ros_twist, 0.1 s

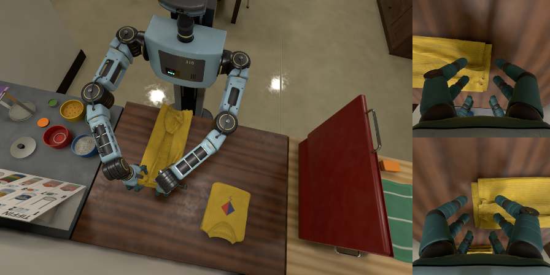R 588 -88 847, -5 18 -98, -100 0 5, 46, tips 19 -31 131, 19 31 131, -19 31 131, -19 -31 131. L 588 23 844, -6 -17 -98, 100 -2 -6, 46, tips 19 31 131, 19 -31 131, -19 -31 131, -19 31 131. Base. Camera 711 149 1783, -39 2 -92, -19 98 10

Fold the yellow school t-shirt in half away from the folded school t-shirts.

right_twist: {linear: {x: -0.010, y: -0.002, z: -0.069}, angular: {x: 0.00, y: 0.00, z: 0.00}}
right_gripper: {position: 0.046}
right_thumb: {thumb_x: 0.000, thumb_y: 0.000, thumb_z: 0.000}
right_index: {index_x: 0.000, index_y: 0.000, index_z: 0.000}
right_middle: {middle_x: 0.000, middle_y: 0.000, middle_z: 0.000}
right_ring: {ring_x: 0.000, ring_y: 0.000, ring_z: 0.000}
left_twist: {linear: {x: 0.002, y: 0.002, z: -0.078}, angular: {x: 0.00, y: 0.00, z: 0.00}}
left_gripper: {position: 0.046}
left_thumb: {thumb_x: 0.000, thumb_y: 0.000, thumb_z: 0.000}
left_index: {index_x: 0.000, index_y: 0.000, index_z: 0.000}
left_middle: {middle_x: 0.000, middle_y: 0.000, middle_z: 0.000}
left_ring: {ring_x: 0.000, ring_y: 0.000, ring_z: 0.000}
cmd_vel: {linear: {x: 0.000, y: 0.000}, angular: {z: 0.00}}
